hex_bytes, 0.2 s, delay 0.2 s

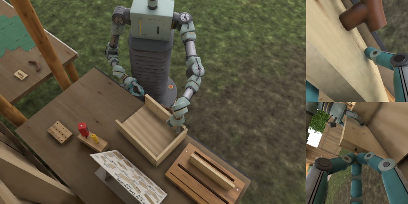R -55 1263 835, 71 9 -70, -7 100 6, 1, tips 0 -9 146, 7 3 146, -8 3 146. L 172 1303 603, 0 100 0, 70 0 72, 33, tips 0 22 147, 22 -13 147, -22 -13 147. Base. Camera 2141, 2 86 52, 100 -2 0

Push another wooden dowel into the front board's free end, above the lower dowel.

800800800800800800FFF800800800800800800800800800808802867800800800FFF80067870F6818D86AC97F8E26AC800800800
